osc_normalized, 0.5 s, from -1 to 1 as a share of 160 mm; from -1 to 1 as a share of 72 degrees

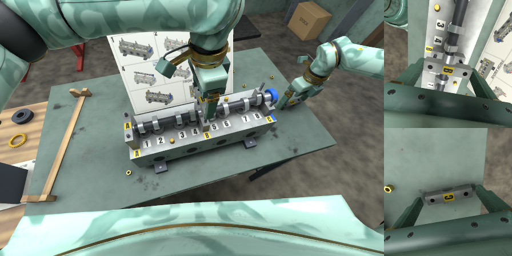R 517 -432 27, -1 0 -100, 31 -95 0, 108. L 401 -48 209, 0 0 -100, 98 21 0, 89. Base. Head -3 61. Camera 146 -4 520, 48 -3 -87, -6 -100 0

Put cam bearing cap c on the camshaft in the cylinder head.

[0.000, -0.002, -0.029, 0.000, 0.000, 0.000, -0.24, 0.000, 0.000, 0.000, 0.000, 0.000, 0.000, -0.44, 0.000, 0.000, 0.000, 0.000, 0.000]
